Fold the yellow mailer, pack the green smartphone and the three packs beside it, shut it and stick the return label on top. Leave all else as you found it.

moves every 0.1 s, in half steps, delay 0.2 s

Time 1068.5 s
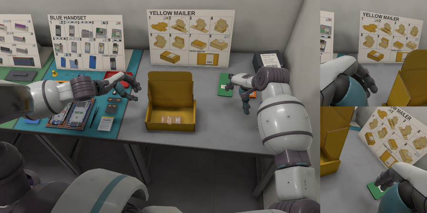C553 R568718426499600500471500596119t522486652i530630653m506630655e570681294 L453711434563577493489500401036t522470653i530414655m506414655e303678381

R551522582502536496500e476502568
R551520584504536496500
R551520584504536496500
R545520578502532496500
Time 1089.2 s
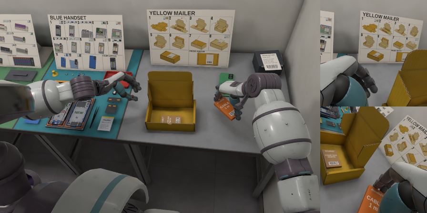C553 R548715408501600501440500580105t521494654i529620656m506619654e575678279 L452711434564577493489500401036t522470653i530414655m506414655e303678381

R407498464498460502500
R402500482498460502500
R398500501498462502500
R397500513498462502500
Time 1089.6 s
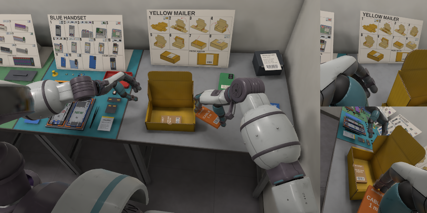C553 R527715401501600501420500559105t521494654i529620656m506619654e573680280 L453711434564577493489500401036t522470653i530414655m506414655e303678381

R395500519498462500500
R404502524500462500500
R412504530502462502500
R421508537506462501500
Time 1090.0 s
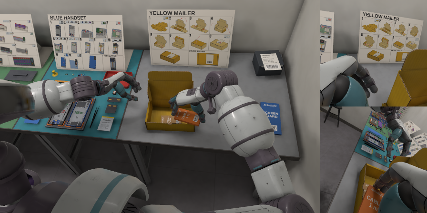C553 R506716405501600501406500534105t521494654i529620656m506619654e566687297 L453711434564577493489500401036t522470653i530414655m506414655e303678381

R433510540508466501500
R460506526506480499500
R487502509502492500500
R500498500
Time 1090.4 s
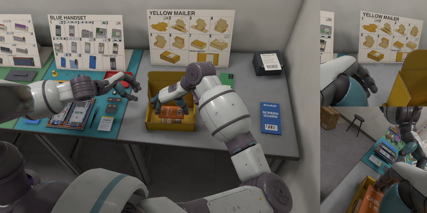C553 R492718412500600505401499511105t521494654i529620656m506619654e558690311 L452712435564577493489500401036t522470653i530414655m506414655e303678381

hold
Rt499514502
hold
R500516504
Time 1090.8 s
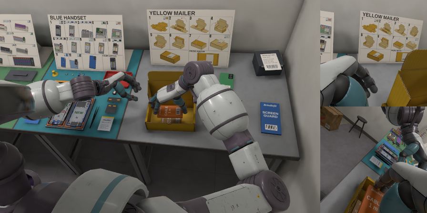C553 R492717412499600505401499510105t521494654i529620656m506619654e557690311 L453711434564577493489500401036t522470653i530414655m506414655e303678381

R501540508
R499558508
R501560506
R500554502
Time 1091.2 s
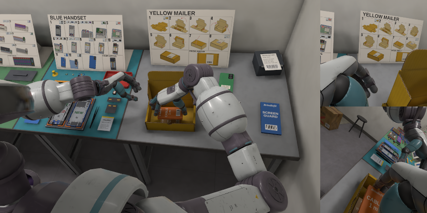C553 R492725413499600505401499510105t521494654i529620656m506619654e556693311 L452711434564577493489500401036t522470653i530414655m506414655e303678381

R500544500
R500532500
R500526500
R500518500
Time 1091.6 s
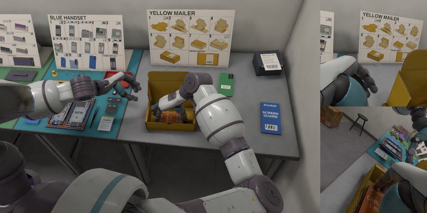C553 R492735414499600505401499510105t521494654i529620656m506619654e554696309 L453711434564577493489500401036t522470653i530414655m506414655e303678381

hold
R500504498
hold
hold
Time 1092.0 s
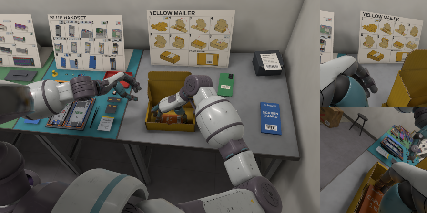C553 R492737414499600505401498511105t521493653i529620656m506618654e553697308 L452711434564577493489500401036t522470653i530414655m506414655e303678381

R500508500
R500510500
hold
Rm501492501
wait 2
R500510498t500508501i500497500m500496500
Rt500499500i499500500m500500499
Ri500501500
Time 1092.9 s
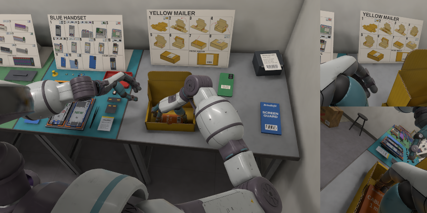C553 R492737414499600506401498511106t521493653i529620656m506618655e553697308 L452711434564577493489500401036t522470653i530414655m506414655e303678381

Rm500501500
Rt500501501i501501500m500501501
Ri500501500m500502501
Rt501498499i500507497m500505500
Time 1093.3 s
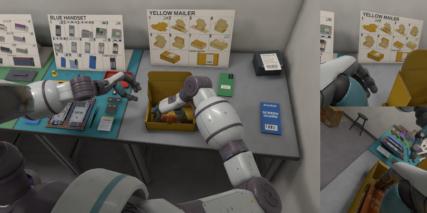C553 R492738414499600505401499511111t520489653i529622656m506620654e553697308 L453711434564577493489500401036t522470653i530414655m506414655e303678381

Ri500511496m500508500
Ri501515494m500508500
Ri501513494
Ri501505497
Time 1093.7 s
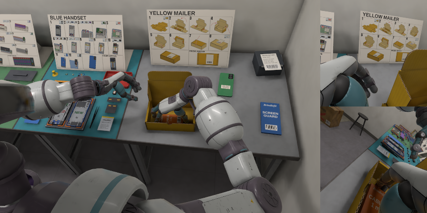C553 R492738414499600505401499511119t521487652i529629654m506628655e553697308 L452711434564577493489500401036t522470653i530414655m506414655e303678381

Ri500500499
Ri500499500
Ri500501500
hold
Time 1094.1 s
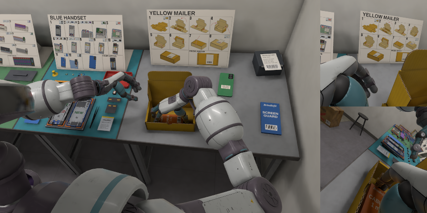C553 R492738414499600505401499510119t521487652i530627654m506629655e553697308 L452711434564577493489500401036t522470653i530414655m506414655e303678381

Ri500502500
hold
hold
hold
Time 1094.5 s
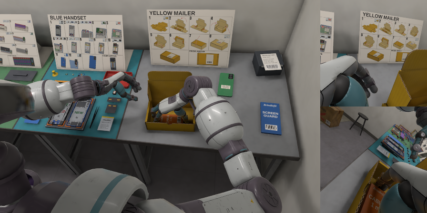C553 R492738414499600505401499510119t521487652i530629654m506629655e553697308 L452711434564577493489500401036t522470653i530414655m506414655e303678381

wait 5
R500486500
R500460500
R500440498
R500438496
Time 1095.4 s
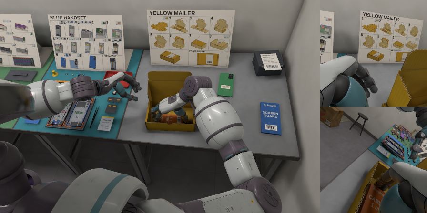C553 R492736414500600505401499510119t521487652i530627654m506629655e554696309 L453711434564577493489500401036t522470653i530414655m506414655e303678381

R499436494
R503432492
R524446480496502500500t500509502i500497501m500497500
R559472463492506499500t500513502i500494501m500493500e539470465
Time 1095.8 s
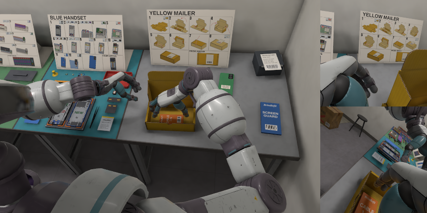C553 R492721413500600506401499510119t521487652i530627654m506629655e557691310 L452711434564577493489500401036t522470653i530414655m506414655e303678381

R589490456492508499500t500515501i500491500m500490500e548468446
R603496463494508501500t500510500i500491499m500490500e543470442
R604500471494508503500t500503500i500492499m500490500
R605500479496508500500t500502500i500497500m500495500
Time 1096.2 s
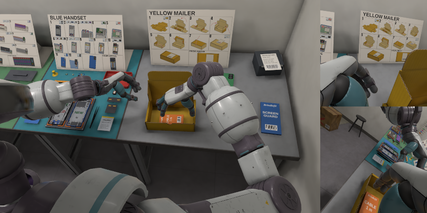C553 R506715405501600502401500515098t521501653i529618655m506621655e566685300 L452711434564577493489500401036t522470653i530414655m506414655e303678381

R604502493498506498500i500497500m500495500
R599502510500506498500t500506500m500501500
R593502530500508500500t500501500i500499500m500499500
R585502553500508500500t500502500i500498500m500499500
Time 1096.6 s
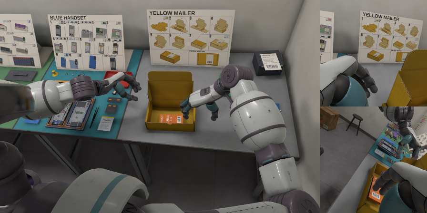C553 R529715401500600500402500520088t522504653i529613655m506613655e571680293 L452711434564577493489500401036t522470653i530414655m506414655e303678381

R576504572500506498500t500498500i500499500m500498500
R571506580500508496500
R569516580500510496500
R567528581500510498500
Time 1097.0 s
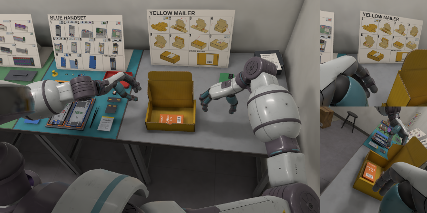C553 R547716413499600500403499525085t522506653i529611655m506612655e569678304 L453711434563577493489500401036t522470653i530414655m506414655e303678381

R563538579502510498500
R561542579502512498500
R545536560502510498500
R521518530
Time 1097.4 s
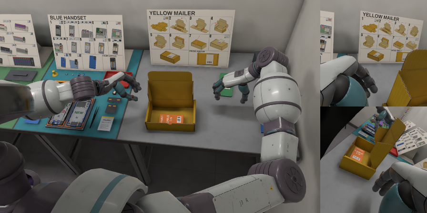C553 R562722430498600500406498533086t521505653i529611655m506612655e562676322 L453711434563577493489500401036t522470653i530414655m506414655e303678381

hold
hold
hold
B502498503
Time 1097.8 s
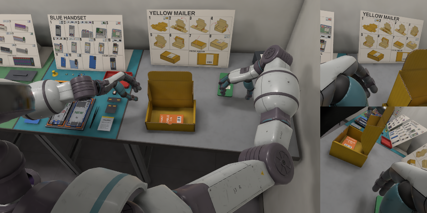C553 R566726436498600500407498536086t521505653i529611655m506612655e560675326 L453711434564577493489500401036t522470653i530414655m506414655e303678381

B508492510
B515483520
B521476528
B524473532
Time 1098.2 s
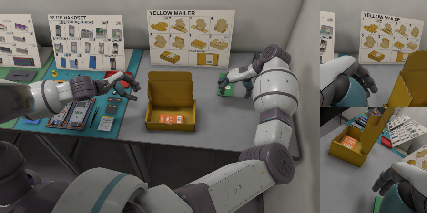C553 R565725440499600501406499534086t521505653i529611655m506612655e563675332 L451711436564577494491500400036t522470653i530414655m506414655e304678380

B524473531
B521477527
B515484520
B507493510
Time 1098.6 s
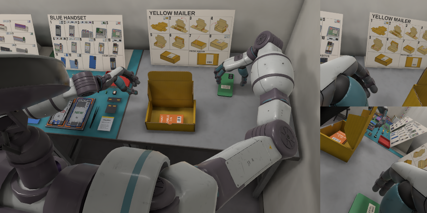C553 R564726461499600500403499525086t521505653i529611655m506612655e570675352 L451712446564577500500500400036t522470653i530414655m506414655e309678376

hold
hold
hold
hold
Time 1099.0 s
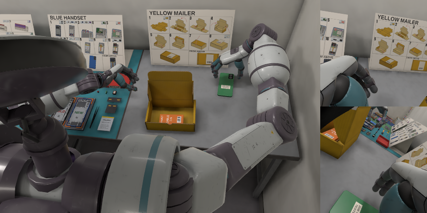C553 R562726466499600500403499523086t521505653i529611655m506612655e571675356 L449712449564577502503500400036t522470653i530414655m506414655e309678375

hold
hold
hold
hold
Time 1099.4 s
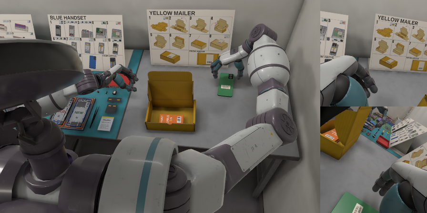C553 R562726466499600500403499523086t521505653i529611655m506612655e571675356 L449712449564577502503500400036t522470653i530414655m506414655e309678375

hold
R502526502
R504552506
R502554504
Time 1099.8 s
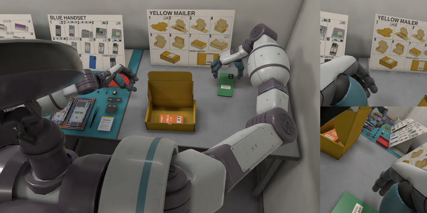C553 R562726466499600500403499523086t521505653i529611655m506612655e571675356 L449711448564577502503500400036t522470653i530414655m506414655e309678375

R500538504
R500528502
R500522500
R500518500
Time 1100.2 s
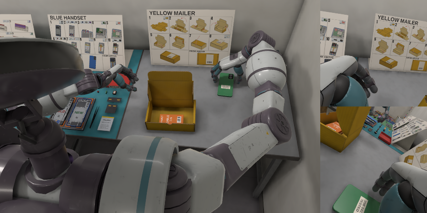C553 R562737467499600500403499523086t521505653i529611655m506612655e568678358 L449711449564577502503500400036t522470653i530414655m506414655e309678375

R500518500
hold
hold
hold
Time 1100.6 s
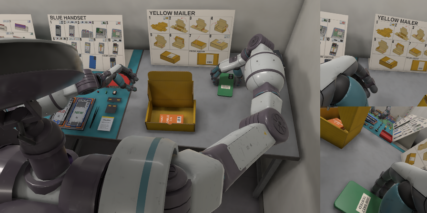C553 R562739467499600500403499523086t522504653i529611655m506611654e567678358 L449711448564577502503500400036t522470653i530414655m506414655e309678375

hold
R502508498t499504500i500497500m500496500
R502506500t500505500i500495500m500495500
R502502500t500505500
R500500500t500506500i500495500m500495500
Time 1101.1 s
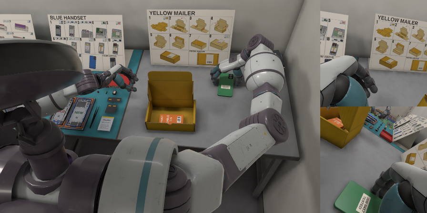C553 R562739467499600500403499523085t521504653i529609655m506611654e567678358 L449711448564577502503500400036t522470653i530414655m506414655e309678375

R500498500i500495500m500495500
R500496500t500505500i501495500m500495500
R500496500t500505500i501500500m500495500
R500496500t500505500i500501500m500495500
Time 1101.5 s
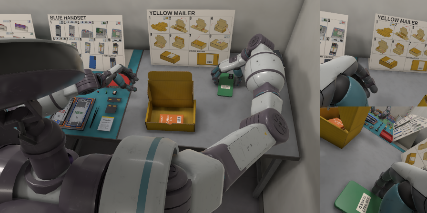C553 R562739467499600500403499523074t522510653i529603655m506604654e567678358 L449711448564577502503500400036t522470653i530414655m506414655e309678375

Rt500505500m500495500
R500498500t500505500m499500500
Rm500501500
R500498500t500505500i500496500m500498500
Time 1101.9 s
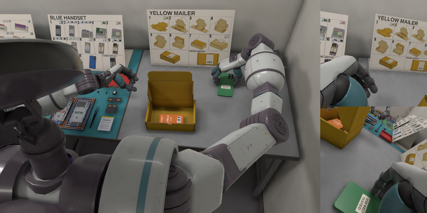C553 R562738467499600500403499523066t522515653i530604655m506599654e567678358 L449711448564577502503500400036t522470653i530414655m506414655e309678375

R500498500
Rt500504500i500495500m500496500
Rt500505500i500496500m500496500
Rt500506500i500496500m500496500
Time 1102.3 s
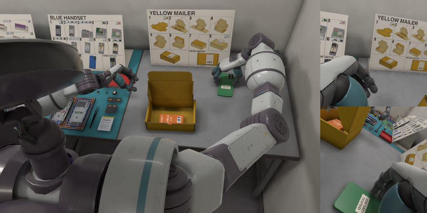C553 R562738467499600500403499523060t522519653i530600655m506598654e567678358 L449711448564577502503500400036t522470653i530414655m506414655e309678375

Rt500507499i500495499m500496499
Rt500507499m500496499
Rt500506499i500497500
Rt500506499i500498500m500495499
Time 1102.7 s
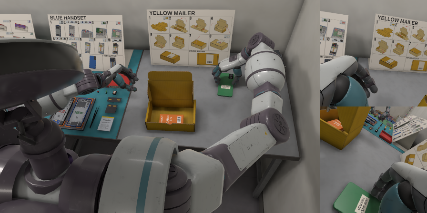C553 R562738467499600500403499523051t522524653i530595654m506596654e567678358 L449711448564577502503500400036t522470653i530414655m506414655e309678375

Rt500507499i500498500
Rt500508499i500497500
Rt500509499m500494499
Rt501510499i500496500
Rt501511498
Rt501512498i500495499m500493499
Ri500494499
R500502500t501513498
R500496500t501514497i500493499m500492498
R500490500t501515497i500492499
R500482500t501516497
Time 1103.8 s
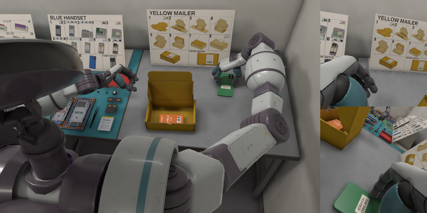C553 R562738467499600500403499523049t522525653i529593654m506596655e568678358 L449711448564577502503500400036t522470653i530414655m506414655e309678375

R500472500t501517496i500491498m500491498
R500462500t501518496
R500454500t501519496i500490498
R500450500t502520496
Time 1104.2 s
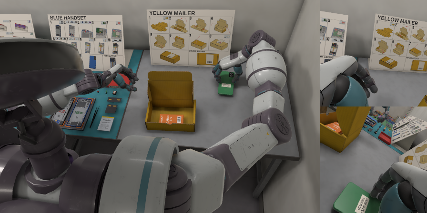C553 R562732467499600500403499523049t522525653i529593654m506596655e569676357 L449711448564577502503500400036t522470653i530414655m506414655e309678375

R500452500t502521495i500489498m500490497
R500470500t502522495i500488498
Rt502523495
Rt502524494i500487497m500489497
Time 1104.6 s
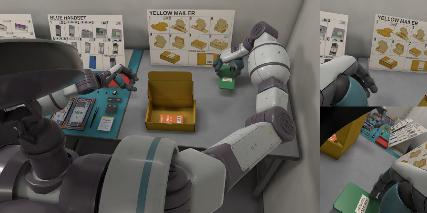C553 R562723467499600500403499523049t522525653i529593654m506596655e571674357 L449711448564577502503500400036t522470653i530414655m506414655e309678375

hold
R500496496500502500500t502526493i500486497
R494476476500508500500e527502464
R488458453500516500500t503528493i500485497m500488497
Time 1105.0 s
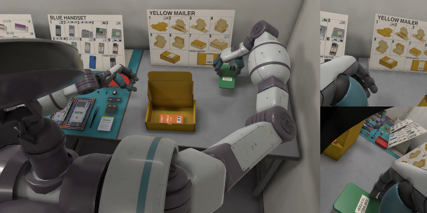C553 R562723467499600500403499523049t521525653i529593654m506596655e571674357 L449711449564577502503500400036t522470653i530414655m506414655e309678375

R482464425500526500500
R476484404500532500500t503530492i500484497m500487497
R473496396500534502500
R471496394500534502500t503532491i500483496
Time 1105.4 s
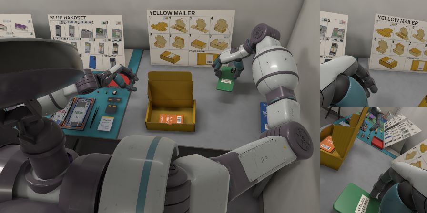C553 R558716452501600500408500540049t521525653i529592654m506596655e583678336 L449711448564577502503500400036t522470653i530414655m506414655e309678375

R471496394498534502500e555484365
R471496394498536502500
R465496397500536502500
R459498397500536502500
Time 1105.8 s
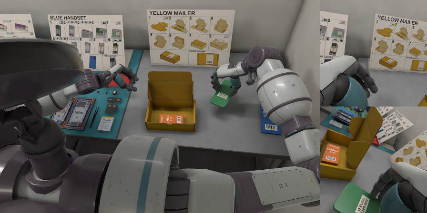C553 R552716430501600500422501563049t520525653i530592654m506596655e594675308 L449711448564577502503500400036t522470653i530414655m506414655e309678375

R499498494500500504500t502523493i500484496m500485497 L513492493 B500500501
Ri500489498m500488499 L512498495
R496508496500500502500i500490498m500490499 B500500502
Rt501508498i500489497m500492499
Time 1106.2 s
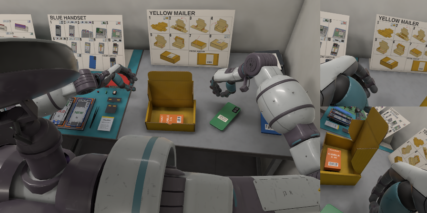C553 R550715428501600500424501565000t524558644i530573650m506576651e595674305 L448711449564577502503500400036t522470653i530414655m506414655e309678375

Rt501511497i500488497m501493499
R506502499t501512496i499487496m501494499
Rt502513495i499485495m500495499e492516501 L506500499
Rt502513494i500484495m500495500e486526501
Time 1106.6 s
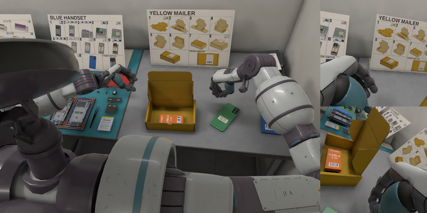C553 R548715428500600500424500565000t523560646i530572652m507567650e595675305 L448711448564577502503500400036t522470653i530414655m506414655e309678375

Ri500484494m500495499e486524501
Rt502514493i500484494m500495499
Rt501509495i499487495m500497499
Rt497482506i500508503m500507504
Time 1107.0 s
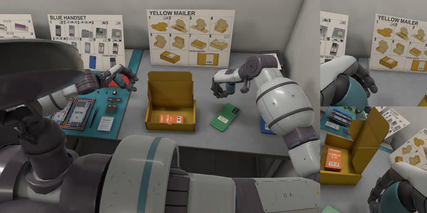C553 R549716428500600500424500565000t523559647i530571653m506564650e593678305 L449711448564577502503500400036t522470653i530414655m506414655e309678375

Rt497485506i500505503m500504504
Ri500503503m500501504
Rt500497502i500497501m500497501
Rt500501501i500493500m500497500
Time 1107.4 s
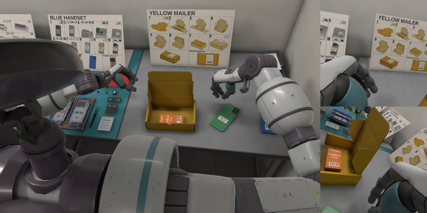C553 R549716428500600500424500565006t520545652i531576656m506568655e593678305 L449711448564577502503500400036t522470653i530414655m506414655e309678375

Rt501502500i500491499
R504500500t500503500 L504498500 B500501500
R508500499t500503500 L510498499 B500504500
R514500497t500503500 L514500499 B500506500
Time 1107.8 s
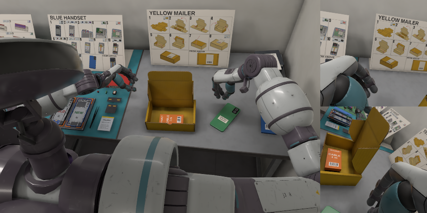C553 R549716428500600500424500565000t521546653i531567655m506565655e593678305 L449711448564577502503500400036t522470653i530414655m506414655e309679375

R516500497t500503500i499499500 L514502497 B500509500
R520500496t501506498i499494498m500497499 L520500496 B500511500
R522500496t503520492i499485493m500493496 L524500496 B500513500
R526500498t504529487i499478490m501490495 L526500496 B500514500
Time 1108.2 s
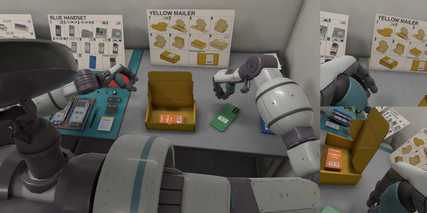C553 R549716428500600500424500565000t521550653i530565655m506564654e590677304 L449711448564577502503500400036t522470653i530414655m506414655e308681377

R528500496t503520491i499485493m500494497 L528500496 B500514500
R530500495t502512495i500490496m500498499 L530500495 B500515499
R530500495t502504498i501495498m499500500 L530500495e523508514 B501515499
R528500496t501497500i500501500m500503501 L528500496 B501515500
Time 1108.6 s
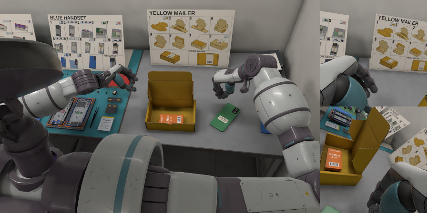C553 R549716427500600500424500565000t520552651i530563654m506561653e585675304 L449711448564577502503500400036t522470653i530414655m506414655e307684380

R528502496t500497500i500501500 L526500498 B500514501
R524502496m500502501 L526502496 B500513500
R522500496t501501500i500499500m500499500 L522500494 B500511500
R520500496t502515495i499490496m500495498 L518500496 B500509500
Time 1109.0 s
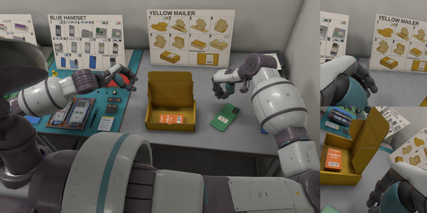C553 R549716428500600500424500565000t520549651i531565654m506564654e580673303 L449711449564577502503500400036t522470653i530414655m506414655e306686384

R516502497t504527488i499482491m501491495 L516500497 B500507500
R510500499t504526488 L512500499 B500505500
Rt502516492i496490495m501495497
Rt501504498i495500500m500497499
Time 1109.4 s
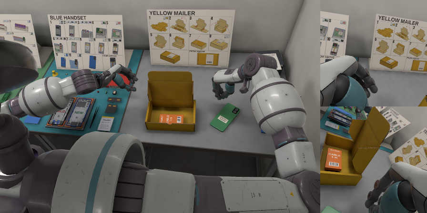C553 R549716428500600500424500565000t521558648i536557651m506561653e577673303 L449711448564577502503500400036t522470653i530414655m506414655e306688385

Rt500497501i495503502m500499500
Rt500491503i499505502m499502501
R500500500t500491502i500504502
Rt500491502m499502501
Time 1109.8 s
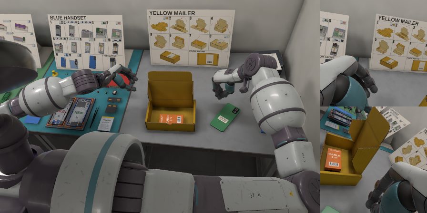C553 R549716428500600500424500565000t519556649i532562654m505562654e577673303 L449711448564577502503500400036t522470653i530414655m506414655e306688385

hold
Rt501505498i499495498m500498499
Rt503520493i499486494m501494497
Rt505531486i498479489m502490494
